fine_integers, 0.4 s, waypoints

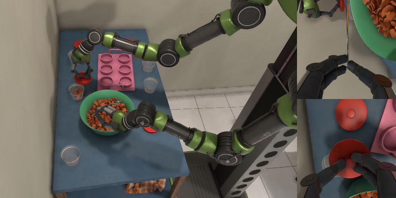R 738 -385 892, 6 7 -100, -98 -18 -8, 10, tips 0 -9 144, 12 17 146, -12 18 146. L 670 -83 957, 74 -63 -22, 10 43 -90, 0, tips 0 8 144, 12 -5 146, -12 -5 146. Base. Camera 674 610 1839, -20 -64 -75, -98 18 11
73809,-38473,89180,-23373,19486,-23,962,0,-879,14358,1152,1743,14573,-1151,1843,14557,67002,-8287,95747,-4626,19524,-12914,0,0,847,14399,1151,-505,14565,-1152,-548,14562,0,0,0

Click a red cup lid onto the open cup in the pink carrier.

76818,-35173,87886,-22841,19039,-111,0,0,1584,12902,1151,-636,13568,-1151,-338,13648,67011,-8309,95766,-4643,19542,-12919,0,0,-1483,13165,1152,1757,13194,-1151,1903,13093,7,52,1
